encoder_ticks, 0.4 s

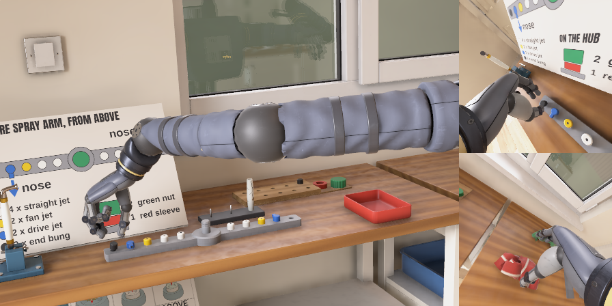R joints 87 40 -62 108 -118 98 -122, 559 -155 1052, 0 0 -100, 100 0 0, 96, tips 15 -12 123, 21 106 124, 4 106 125, -13 107 122, -28 104 102. L joints 75 82 -84 54 64 -57 55, 443 806 861, -1 0 -100, -31 -95 0, 23, tips 15 -28 125, 23 -66 125, 6 -65 125, -10 -41 66, -21 -39 59. Torso joints 617. Base. Camera -806 761 1314, 96 -16 -24, -18 -98 -6
3039,2503,1339,3276,702,3166,665,96,15,-12,123,21,106,124,4,106,125,-13,107,122,-28,104,102,2901,2976,1090,2660,2771,1399,2675,23,15,-28,125,23,-66,125,6,-65,125,-10,-41,66,-21,-39,59,617,0,0,2048

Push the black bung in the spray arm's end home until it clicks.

3039,2503,1338,3276,702,3165,665,96,15,-12,123,21,106,124,4,106,125,-13,107,122,-28,104,102,2893,2973,1088,2658,2773,1406,2680,23,15,-28,125,23,-66,125,6,-65,125,-10,-41,66,-21,-39,59,617,0,0,2048
